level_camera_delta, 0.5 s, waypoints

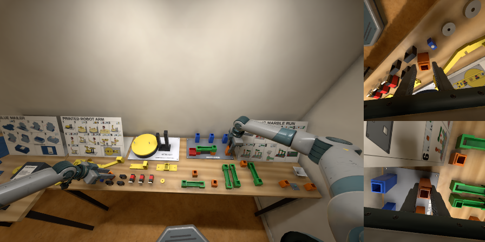R 341 744 491, 0 100 0, -3 0 -100, 31. L -454 764 323, 26 91 33, -80 0 61, 43. Base. Camera 814, 0 69 73, 100 0 0

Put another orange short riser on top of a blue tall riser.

R500501500500500500469 L499527500 B500500500
